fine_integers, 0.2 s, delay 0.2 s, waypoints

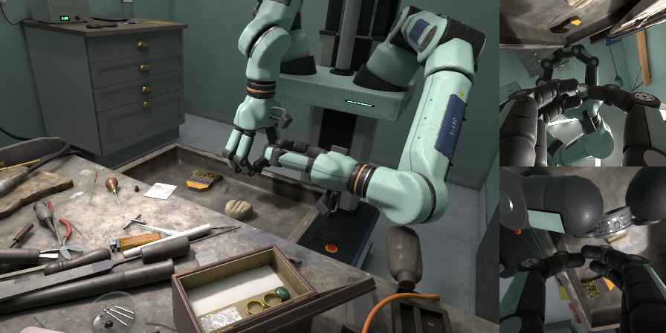R 668 33 80, 0 0 -100, 94 -34 0, 0, tips 0 -7 158, 15 6 159, -15 23 167. L 700 89 158, -13 -99 -1, 94 -13 31, 10, tips 0 19 159, 15 -15 160, -15 -12 160. Camera 1310 371 453, -78 -43 -45, -51 86 6
66761,3302,7991,25742,17998,-65,0,0,-749,15836,1517,629,15931,-1517,2292,16712,70031,8905,15762,14290,9047,-10689,1017,0,1914,15870,1517,-1487,16008,-1517,-1219,16020

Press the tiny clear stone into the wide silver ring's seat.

67019,2156,9757,25732,17983,-140,1,0,-648,15791,1517,665,15884,-1517,2692,16812,69963,8934,15808,14210,9115,-10595,0,0,1515,15744,1517,-992,15766,-1517,-1084,15919
